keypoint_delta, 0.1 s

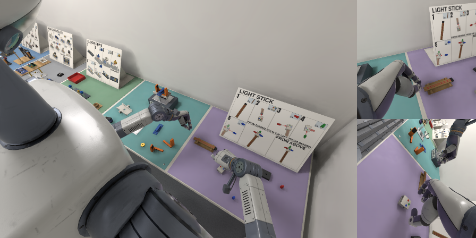R 184 757 343, 23 95 23, -70 0 72, 27, tips 16 18 106, 16 77 108, 6 43 74, -10 40 66, -21 39 60. L 29 700 540, 45 84 -29, -54 0 -84, 0, tips 14 -38 124, 19 -49 125, 6 -44 68, -10 -41 61, -21 -40 55. Base. Camera 810, -4 76 65, 100 5 0

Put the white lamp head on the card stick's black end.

R500502500503500497497500503t500499501i500500500m500500500r500500499l500500500 Lt501496499i499499500m500500500r500500500l500500501
